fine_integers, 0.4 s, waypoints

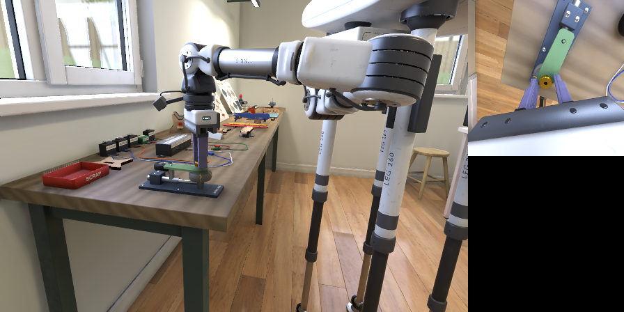R 606 77 77, -1 1 -100, 15 -99 -1, 32. Base. Camera 673 672 252, -23 -94 -26, -97 24 2
60561,7689,7658,-31224,-2403,81,3161,0,0,0

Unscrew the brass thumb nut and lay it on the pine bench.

60570,7681,7579,-29483,10688,216,3161,5,4,0
